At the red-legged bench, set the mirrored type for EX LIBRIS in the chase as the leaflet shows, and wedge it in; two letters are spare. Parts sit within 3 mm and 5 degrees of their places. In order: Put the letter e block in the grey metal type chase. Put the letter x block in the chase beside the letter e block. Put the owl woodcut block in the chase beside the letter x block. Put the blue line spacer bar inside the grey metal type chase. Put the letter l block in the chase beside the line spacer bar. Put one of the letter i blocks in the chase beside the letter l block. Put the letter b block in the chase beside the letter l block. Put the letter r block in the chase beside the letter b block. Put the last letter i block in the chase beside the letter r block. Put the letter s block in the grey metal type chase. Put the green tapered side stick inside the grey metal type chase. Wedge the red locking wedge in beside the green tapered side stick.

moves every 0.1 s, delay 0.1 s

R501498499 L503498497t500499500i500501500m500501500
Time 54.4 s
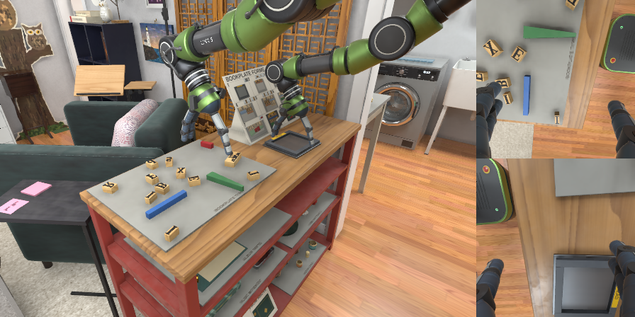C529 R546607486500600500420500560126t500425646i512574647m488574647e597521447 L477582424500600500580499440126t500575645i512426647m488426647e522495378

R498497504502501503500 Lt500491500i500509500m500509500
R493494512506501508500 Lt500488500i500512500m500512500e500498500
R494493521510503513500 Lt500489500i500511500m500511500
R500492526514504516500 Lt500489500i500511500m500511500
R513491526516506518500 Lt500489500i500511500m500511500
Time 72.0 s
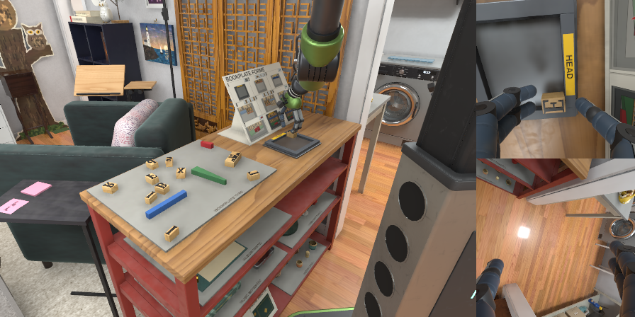C529 R669583488514579560518438577126t500425646i512574647m488574647e645546386 L550617537499600501438498578048t500533646i512468647m488468647e548534442

L440497455500457500500
L437498452500455500500
L436499451500454500500
L435499450500453501500
L435499450499453501500
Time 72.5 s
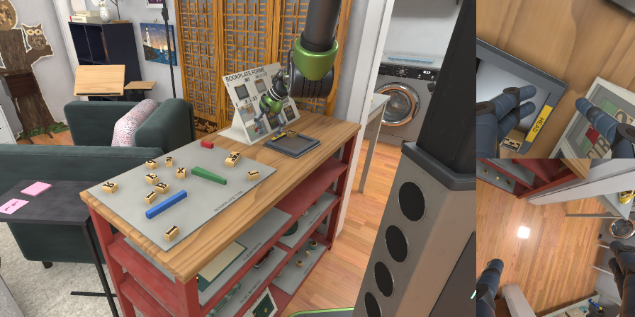C529 R669583488514579560518438576126t500425646i512574647m488574647e645546386 L526616519499600501404499529048t500533646i512468647m488468647e541541429

L434499450499453501500
L435499450499453500500
L435499451499453500500
L435499451499453501500
L434499451499453501500
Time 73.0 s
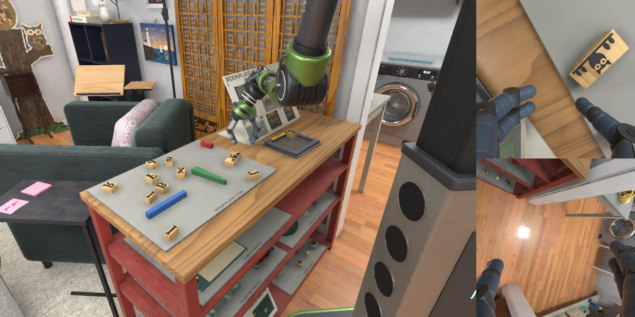C529 R669583488514579560518438576126t500425646i512574647m488574647e645546386 L500616498499600500407499464048t500533646i512468647m488468647e534543422

L434499450499453501500
L434499450499453500500
L435499450499453501500
L436499451499454501500
L438498452499455501500
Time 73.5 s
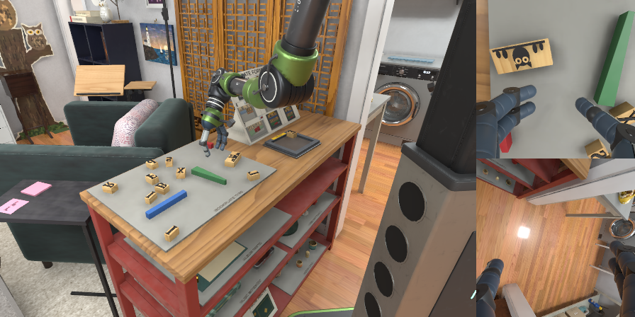C529 R669583488514579560518438576126t500425646i512574647m488574647e645546386 L473616478499600499449499414048t500533646i512468647m488468647e525543420

L444498456499459500500
L452498462500465500500
L462499470500472500500
L472499477500479501500
L482498485499486501500
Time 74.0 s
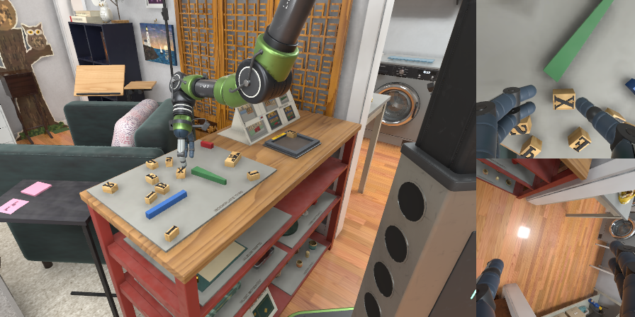C529 R669583488514579560518438576126t500425646i512574647m488574647e645546386 L452615462500600499498499400048t500533646i512468647m488468647e513540421

L491499491
hold
hold
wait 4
L502499499
hold
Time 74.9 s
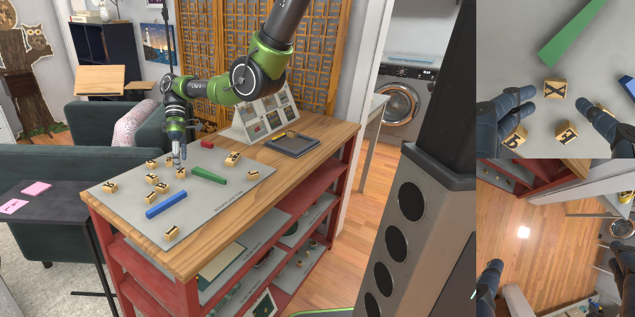C529 R669583488514579560518438576126t500425646i512574647m488574647e645546386 L449615460500600498507498400048t500533646i512468647m488468647e509539422

hold
hold
L501504500501501499500
L501509500
L501514500
L501517499
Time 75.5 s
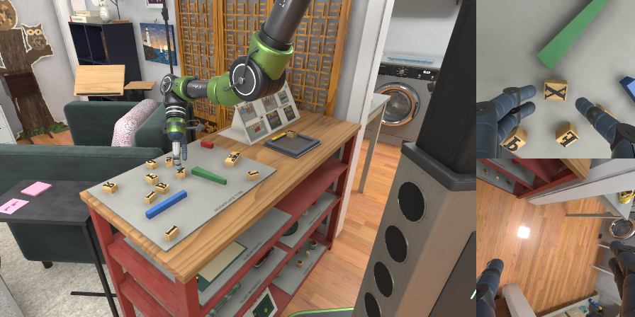C529 R669583488514579560518438576126t500425646i512574647m488574647e645546386 L449617460500600498507498400048t500533646i512468647m488468647e509538422

L501517499
L501514499t500495500i500504500m500504500
L500510500t500494500i500505500m500505500
L501506499i500505500m500505500
L501503499t500494500i500505500m500505500
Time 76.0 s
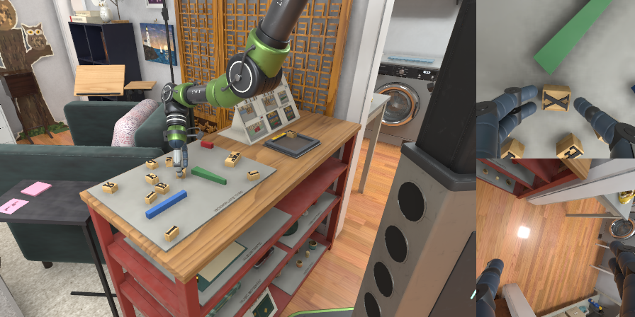C529 R669583488514579560518438576126t500425646i512574647m488574647e645546386 L449623460501600498506498400043t500530646i512471647m488470647e507537423

L501501499i500505500m500505500
Lt500493498i500505499m500505499
Lt500487495i500510497m500510497
hold
Lt500489497
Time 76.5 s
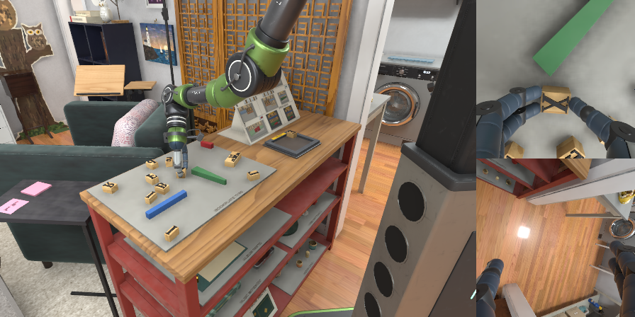C529 R669583488514579560518438576126t500425646i512574647m488574647e645546386 L449624460501600498506498400032t500524645i512475647m488475647e507537424

L501495499i500510497
L501488499t500488497i500511497m500511497
L503479500500502500500
L507472504500507500500
L517473511501517500500
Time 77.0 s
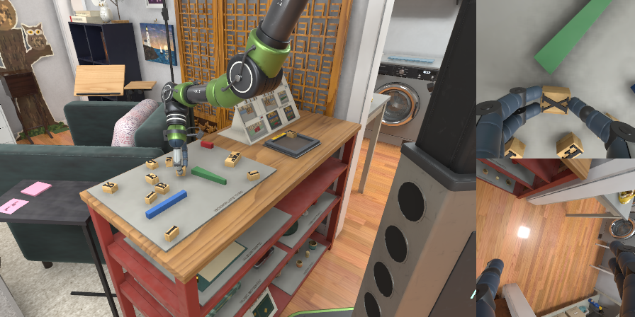C529 R669583488514579560518438576126t500425646i512574647m488574647e645546386 L449621460500600498506498400031t500524645i512476646m488476646e508538423

L529480520501529501500t500489497i500510498m500509498
L541489528501540501500
L550494535501545501500
L557497540501546501500
L562499543500544501500
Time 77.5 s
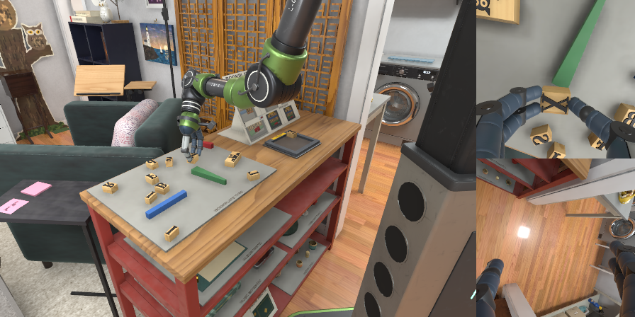C529 R669583488514579560518438576126t500425646i512574647m488574647e645546386 L461614469499600500466499406031t500524645i512476647m488475646e520542419

L565500545500542500500t500490498i500509498m500508498
L567499546500539500500t500491498
L568499546500538500500i500508498
L568499547500539500500t500492498
L568500547500542500500i500507498m500506499
